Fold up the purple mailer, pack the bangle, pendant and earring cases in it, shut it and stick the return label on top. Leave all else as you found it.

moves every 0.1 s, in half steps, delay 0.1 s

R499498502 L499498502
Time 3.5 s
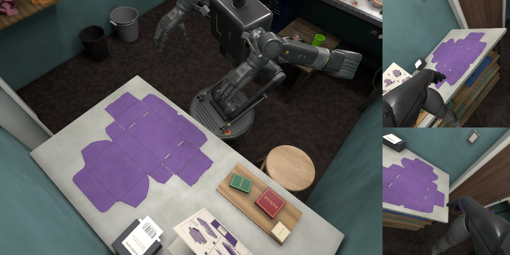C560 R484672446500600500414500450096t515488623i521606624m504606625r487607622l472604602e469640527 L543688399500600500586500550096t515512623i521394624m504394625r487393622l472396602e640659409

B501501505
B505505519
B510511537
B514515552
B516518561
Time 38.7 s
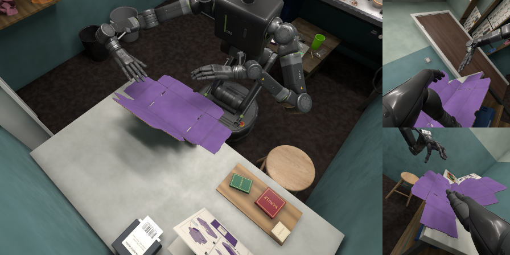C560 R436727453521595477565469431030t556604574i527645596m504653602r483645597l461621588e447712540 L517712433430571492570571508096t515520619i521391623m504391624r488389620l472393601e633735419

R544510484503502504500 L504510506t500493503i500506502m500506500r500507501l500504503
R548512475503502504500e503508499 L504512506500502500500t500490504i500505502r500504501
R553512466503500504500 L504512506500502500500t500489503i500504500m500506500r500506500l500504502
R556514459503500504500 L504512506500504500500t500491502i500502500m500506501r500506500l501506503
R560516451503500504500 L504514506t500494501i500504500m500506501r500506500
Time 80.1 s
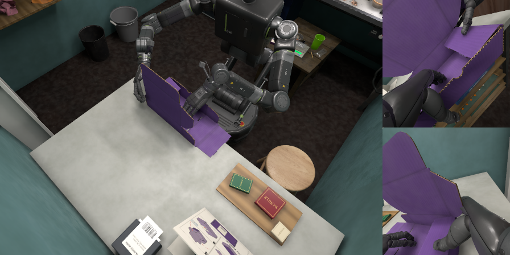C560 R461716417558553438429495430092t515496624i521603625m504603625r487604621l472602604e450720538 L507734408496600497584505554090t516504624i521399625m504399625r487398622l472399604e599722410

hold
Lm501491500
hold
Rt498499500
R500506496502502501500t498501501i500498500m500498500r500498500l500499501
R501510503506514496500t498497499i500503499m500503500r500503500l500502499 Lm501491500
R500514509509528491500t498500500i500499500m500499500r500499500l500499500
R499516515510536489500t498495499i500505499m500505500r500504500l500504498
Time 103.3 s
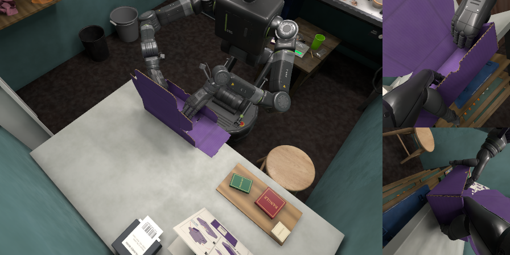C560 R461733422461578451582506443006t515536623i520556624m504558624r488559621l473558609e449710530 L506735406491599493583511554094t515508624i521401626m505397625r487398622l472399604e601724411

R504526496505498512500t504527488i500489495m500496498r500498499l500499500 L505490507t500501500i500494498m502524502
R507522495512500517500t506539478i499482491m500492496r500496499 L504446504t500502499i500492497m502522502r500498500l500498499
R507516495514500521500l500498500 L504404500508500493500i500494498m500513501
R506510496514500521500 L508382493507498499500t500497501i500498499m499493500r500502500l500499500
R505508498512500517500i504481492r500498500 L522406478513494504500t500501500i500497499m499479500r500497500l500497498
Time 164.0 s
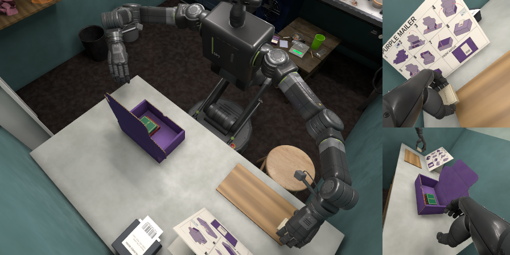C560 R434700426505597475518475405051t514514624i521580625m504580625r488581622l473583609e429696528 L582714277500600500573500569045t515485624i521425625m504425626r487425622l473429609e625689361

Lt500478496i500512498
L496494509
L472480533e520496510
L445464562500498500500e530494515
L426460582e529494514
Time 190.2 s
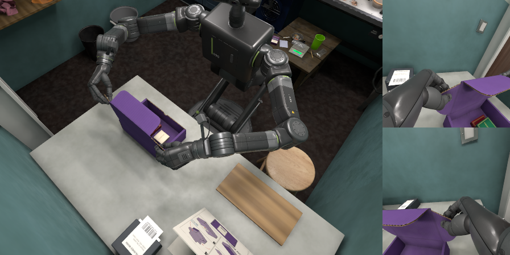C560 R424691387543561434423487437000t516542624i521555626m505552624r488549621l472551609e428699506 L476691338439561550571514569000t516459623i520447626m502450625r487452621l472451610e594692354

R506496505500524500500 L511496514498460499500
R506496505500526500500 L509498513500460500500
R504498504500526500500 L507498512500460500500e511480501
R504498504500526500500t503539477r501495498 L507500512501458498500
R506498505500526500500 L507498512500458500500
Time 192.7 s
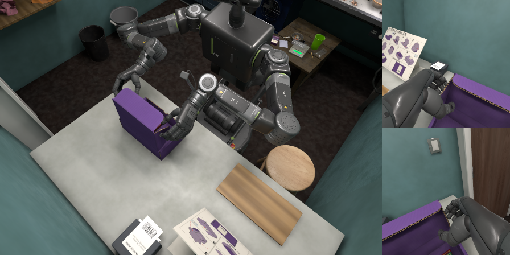C560 R441691390497561421401487494037t515521624i521577624m504570625r487570622l473571609e430699490 L478691357422562487495514599037t515479624i521423623m504430625r488430622l472429610e583685355

Ri501493500 Li500506501
Rt500501500i501492500 Li500507501
Ri501492500 Li500508501
Ri500491500 Li501509500
R492496498500494500500t500497500i500496500m500504500r500504500l500504500 L498498490500508500500t500503500i501505500m500497501r500496500l500496500
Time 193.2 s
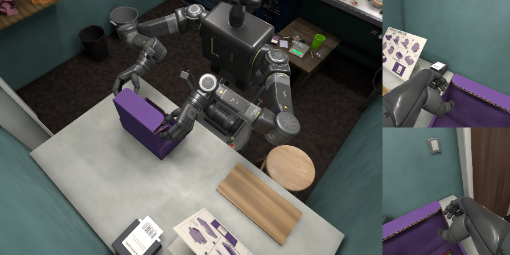C560 R441691390497561421401487494033t515524624i521574625m504570625r487570622l473572609e430699490 L478691357422562487495514599034t515477624i520426626m504430625r488430622l473428610e583684355

R463494497500486500500 L499496462500514500500i501503499
R444486506500480500500t500495500i501499499m500504500r500505500l500505500 L510488443500518500500t500504500i501500499m500496500r500495500l500495499
R445474526500482500500t500497500i501500499e488488565 L533472447500516500500t500503500
R457462546500486500500t500497500i500503500m500502500r500502500l500502500e490482571 L552460463500516500500t500503500i500496500m500497500l500497500
R470462561496484498500i499504501e493484581 L563460476501518503500i500496501
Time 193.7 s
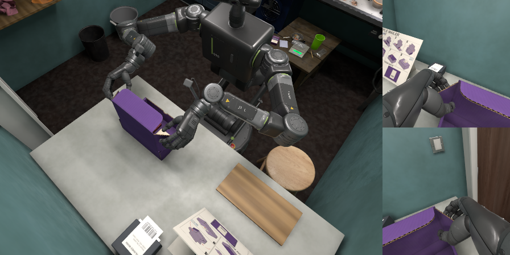C560 R432689391505561421402487484038t515519624i522571624m504575625r487576622l473577609e428698499 L480690348422562495504514599039t515481625i522429625m504426625r488425622l473423609e592685354

R473474558495478497500t500497500i499506501m500503500r500502500l499503500 L560474478502522505500t500503500i499495501m500497500r500498500l500498500
R469498545493470496500 L546496474504530506500
R463512529493464496500t500497500i500504500m500503500r500503500l500503500 L531510469505536509500t500503500i500496500m500497500r500496500l500497500
R461518521492462494500 L525518463506536510500
R462514513492464494500t500497500i500503500m500503500r500503500l500503500 L518518464505536509500t500503500i500497500m500497500r500497500l500497500
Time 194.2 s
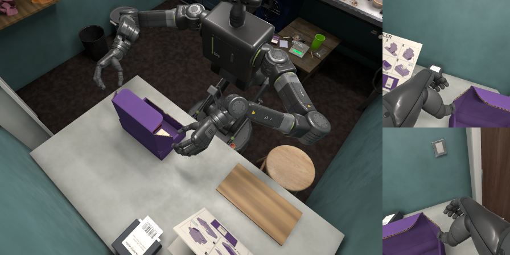C560 R424686403525558422408488462048t515515624i521578625m504579625r487579622l473581609e428698522 L493686342420558516528512595048t515485625i521422626m504421625r488421622l473419609e615688357

R468512502491464496500l500502500 L504514469505536509500m500498500
R470512483491464496500t500497500i500503500m500503500r500503500l500502500 L486512469503538508500t500503500i500497500m500498500r500498500l500498500
R472510462494464495500 L464508469504538506500i500498500
R476508446496462496500t501497500i500502500m500502500r500503500l500502500 L448508470504536506500t500503500i500498500m500498500r500497500l500498500
R479506438495462497500 L440508473504536506500m500498500e412520483
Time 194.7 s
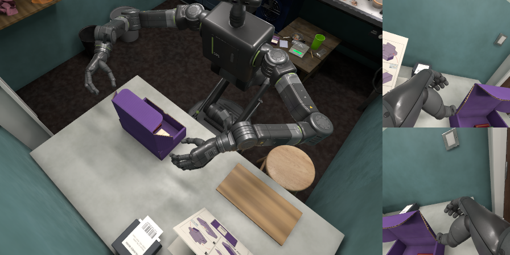C560 R417689399551551431424490436055t514512624i521582625m504582625r487582622l473584609e428701515 L490689334426552543555511583055t515488625i521418626m504419625r488418622l472416609e609692356

R483508436495462497500t500498500i500502500m500502500r500502500l500502500 L438508476504538506500t500502500i500498500m500497500r500497500l500498500e398526490
R483506436495464497500 L438504476502538505500e382522495
R488504447495470497500t500499500r500501500l500501500 L448504483502532505500e393514500
R495504471496482498500 Le437506502
R499498493 L494496499
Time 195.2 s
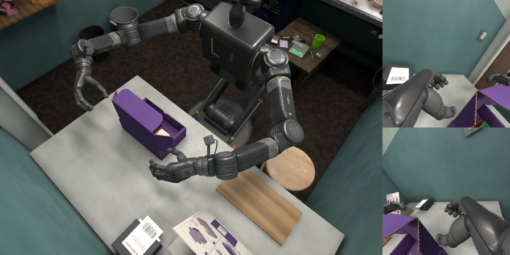C560 R413691385570547446444489418059t515510624i521584625m504584625r487585622l473587609e430703494 L477691329439548563575511565060t515490625i521416626m504416625r488415622l472413609e588695355

hold
hold
L502500501500500500500
hold
R500500500
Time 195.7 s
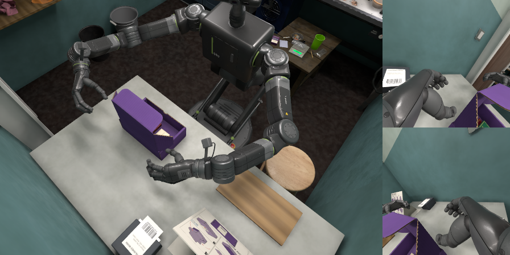C560 R413691384571546447446488417060t515509624i521584625m504584625r487585622l473587609e430702492 L476691329440547564577512563060t515490625i521416626m504415625r488415622l472413609e586696355

R502500501
R502500501
L501498503
hold
hold
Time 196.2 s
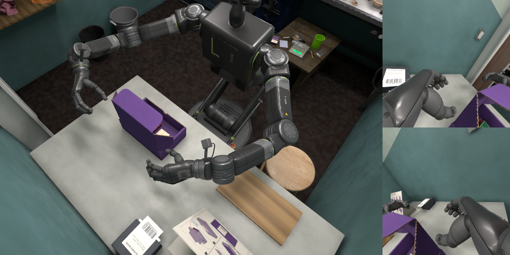C560 R413692384571546447446488417060t515509624i521584625m504584625r487585622l473587609e430702492 L476691329440547564577512563060t515490625i521416626m504415625r488415622l472413609e586696355

R506496510499498502500 L511496514500498500500
R510494516499496502500 L521496526500494500500
R510494516499496502500 L520498523
hold
L501498503
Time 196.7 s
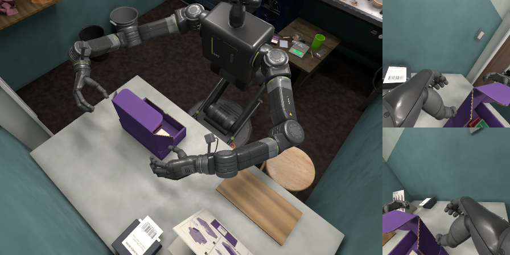C560 R414691386572547449448487416060t515509624i521584625m504584625r487585622l473587609e430703493 L479691332438547563575512565060t515490625i521416626m504415625r488415622l472413609e592696355

hold
hold
hold
L503496504
R503494504 L503496504
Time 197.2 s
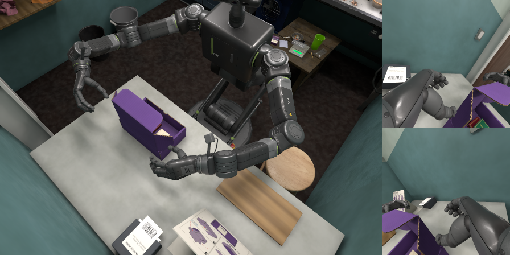C560 R414691386572547449448487415060t515509624i521584625m504584625r487585622l473587609e430703493 L478691332438547563575512565060t515490625i521416626m504415625r488415622l472413609e592696355

R504494504
hold
hold
hold
R522500500500492500500 L497498525501508503500
R546502498499482497500 L490502547501516503500r500501500
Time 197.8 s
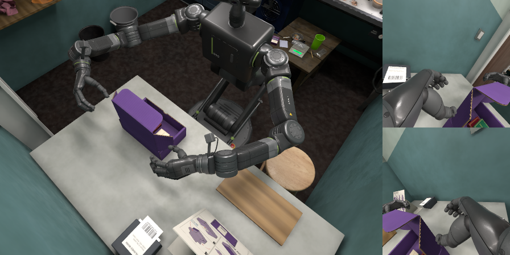C560 R415691387572547449448487415060t515509624i521584625m504584625r487585622l473587609e430703493 L478691332438547563575512565060t515490625i521416626m504415625r488415622l472413609e592697355

R560506496499478497500 L488506561501522503500
R558506495496478498500t500501500r500498500l500498500 L487506558502522505500t500499500i500501500m500502500r500502500l500501500
R557508493494478499500t500505500i500497500m500499500 L482508558501522507500t501495500i500502500m500501500e477514502
R560510487494478499500t500510500i500495500m500497500r500497500l500497500 L478510558499522506500t501489500i500504500m500502500r500503500l500503500
R555510478496486500500t501516499i500492500m500495500e507510477 L470508552500514504500t501483498i500508499m500504499l500503500
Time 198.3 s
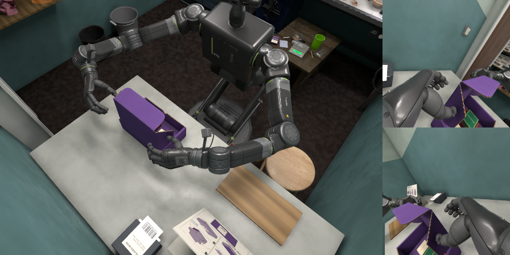C560 R427693386580545460462486408058t515510624i521584625m504584625r487583622l473585609e431706491 L476693345447545572584514552058t514489625i521417626m504417625r488416622l472414609e588700355

R550506471t501516498i500492499m500494499r500495500l500495500e507504481 L464506545t501484498i500508499m500506499r500506500l500506500
R536502473500504500500t501517497i500490499m500493499 L468504533500496500500t501484497i500510499m500508499
R524500478500510500500t500506499i500495500m500496500r500492500l500493500 L475500523500488500500t500496499i500503500m500504500r500507500l500506500
R516500486500514500500t500499500m500496500r500491500l500492500 L482498513500486500500t500502501i500502500m500504501r500508500l500507500
R513498491498514499500t500498501i500498500m500496500r500491500l500492500 L488498512499486502500t500502501i500502500m500503501r500508499l500508500
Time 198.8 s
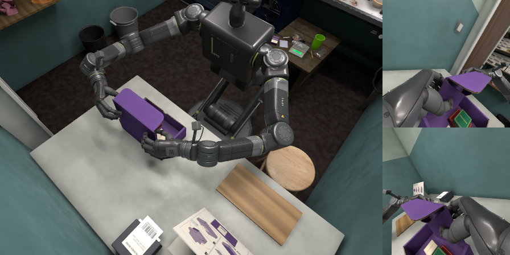C560 R437694380581544463466485407029t515529622i521571625m504576624r487577622l473579609e433708488 L468694354449544574586516549030t515471622i521428625m504425624r488423622l472421609e584701356

R510498494500512500500t501502500l500494500 L492498507500488500500t501497500m500503500
R507500495501512498500t501506499i500497499m500497500 L495500506500488500500t501494499i500504499m500503499r500503500
R506502496503514499500t501508499i500497500m500498500r500498500 L496500504502486496500t501493499i500504500m500503500l500502500
R505502498504516497500t501508499i500496500m500497500l500498500 L497502505502484496500t501493499i500505500m500503500r500502500
R504502500505518498500t501507499i500495500m500497500r500498500 L499500506504482496500t501493499i500505500m500503500l500502500
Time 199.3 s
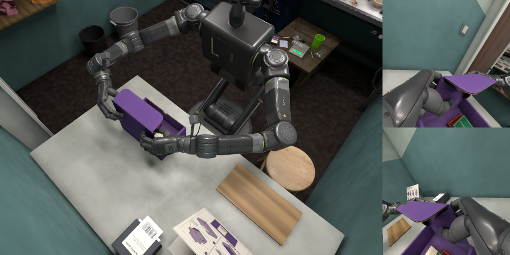C560 R439695378577544453454486412024t515531623i521569625m504570624r487567622l473570609e432709492 L466695355441544568579514560025t515470623i521431625m504429625r488432622l472430609e588698355

R505502503505518498500t501507499i500493499m500496500r500497500l500497500 L501502507504482496500t501492498i500507499m500504499r500503500l500503500
R504500502504514497500t501507498i500493498m500496499r500497500l500497500 Lt500492498i500507498m500504499r500503500l500503500
R502498501501506498500t501508498i500493498m500496499r500497500l500496500 L501500503500494500500t501492498i500508498m500504499r500503500l501503500
R502498501t501508497i500493498m500496499r500497500 L502498501500498500500t501492498i500508498m500504500r500503500l501503500
Rt500508498i499493499 Lt501492498m500503500
